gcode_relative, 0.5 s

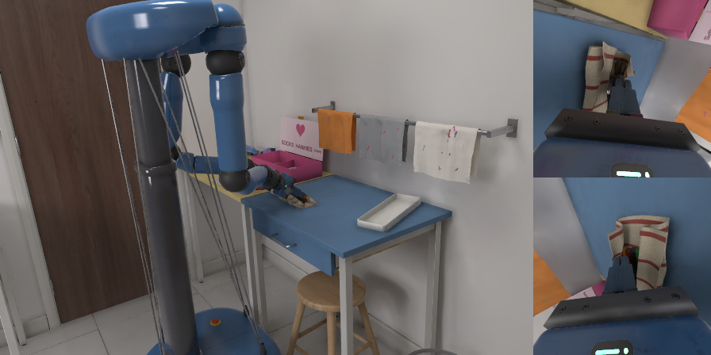R 472 -12 826, 82 0 -58, -58 -1 -82, 2. L 476 123 826, 82 0 -58, 58 1 82, 3. Base. Camera -519 -1444 1431, 48 83 -29, 85 -52 -7

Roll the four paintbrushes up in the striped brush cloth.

T1 G91 G1 X0.0 Y0.0 Z0.0 A0.0 B0.0 C0.0 S3.0
T2 G91 G1 X0.0 Y0.0 Z0.0 A0.0 B0.0 C0.0 S3.4
